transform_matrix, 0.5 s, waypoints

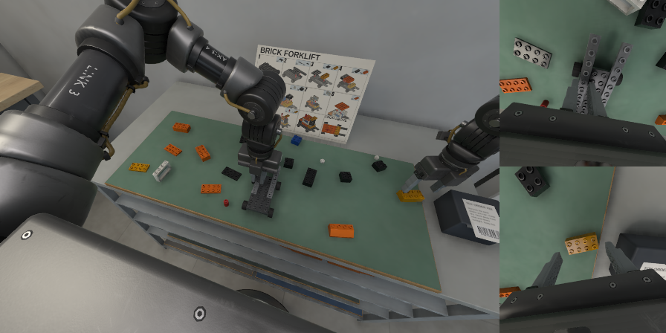R 590 -346 76, 0 0 -100, 34 -94 0, 78. L 469 118 69, 0 0 -100, 2 -100 0, 16. Base. Head 19 52. Camera 121 25 583, 59 20 -78, 33 -94 0
right matrix: 0.939 0.343 0.001 0.590 0.343 -0.939 -0.004 -0.346 -0.001 0.004 -1.000 0.076; gripper: 0.078
left matrix: 1.000 0.022 0.000 0.469 0.022 -1.000 0.004 0.118 0.000 -0.004 -1.000 0.069; gripper: 0.016
base: 0.000 0.000 0.000
head: 0.336 0.902

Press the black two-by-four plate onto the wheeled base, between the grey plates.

right matrix: 0.939 0.343 0.001 0.590 0.343 -0.939 -0.004 -0.346 -0.001 0.004 -1.000 0.075
left matrix: 1.000 -0.019 0.002 0.472 -0.019 -1.000 0.000 0.137 0.002 0.000 -1.000 0.093
